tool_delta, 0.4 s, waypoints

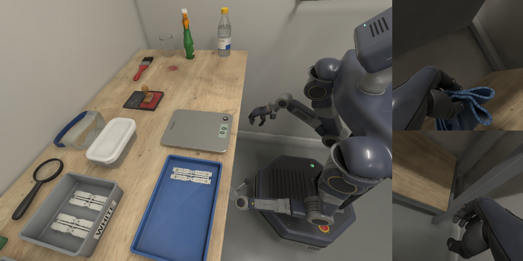R 292 859 799, 0 100 0, -88 0 47, 30, tips 15 24 124, 21 70 126, 4 69 125, -13 70 122, -28 72 109. L -13 955 502, -46 68 57, 55 72 -42, 5, tips 16 -37 125, 23 -57 127, 4 -58 126, -12 -54 121, -27 -51 109. Camera 1332, -7 74 67, 99 10 0

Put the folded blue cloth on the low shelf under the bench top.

R500500500500500500501t500500500l500500500 L421479530501489494495t502476490i497516494m501506497r500500500l500501500
